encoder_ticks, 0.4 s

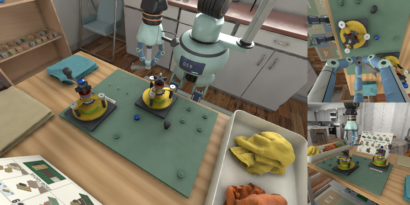R joints 13 13 117 2 42 21, 394 -96 226, 0 0 -100, 81 -59 1, 16, tips 0 -15 146, 14 8 146, -14 8 146. Torso joints 281. Base. Camera 821 136 553, -60 -27 -75, -49 87 8
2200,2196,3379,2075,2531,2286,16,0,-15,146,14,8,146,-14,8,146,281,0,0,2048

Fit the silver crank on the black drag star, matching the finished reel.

2152,2138,3422,2068,2543,2745,1,0,-2,139,-4,-3,134,5,-2,134,281,0,0,2048
